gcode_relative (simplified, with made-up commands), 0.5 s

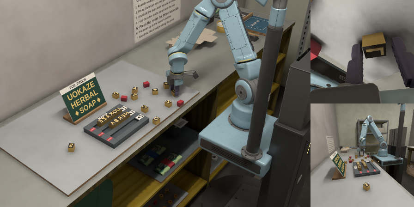R 395 86 36, 0 0 -100, 89 -45 0, 37. Camera -496 1366 1064, 51 -64 -57, -78 -62 0

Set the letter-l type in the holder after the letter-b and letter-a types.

G91 G1 X0.0 Y-0.1 Z0.2 A0.0 B0.0 C0.0 S0.5
